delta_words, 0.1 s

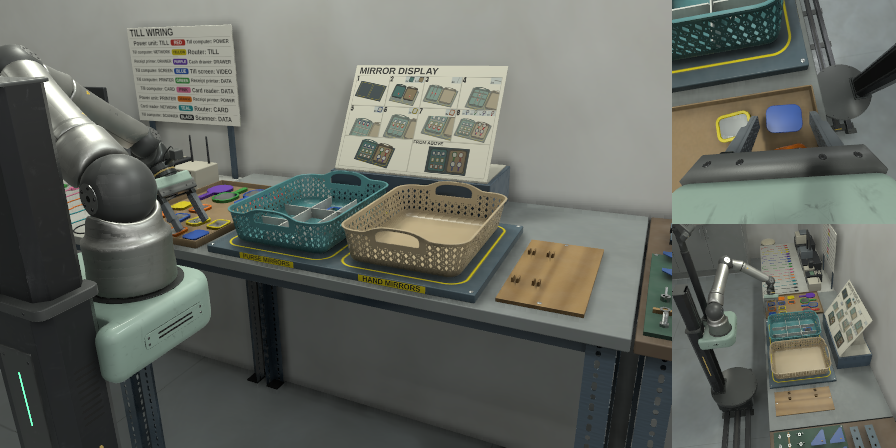R -368 454 1345, 48 82 -31, -55 0 -83, 72. Base. Camera 479, -1 33 94, 100 4 0

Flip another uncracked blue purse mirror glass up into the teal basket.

R down 3 tipnear 4 tipright 6
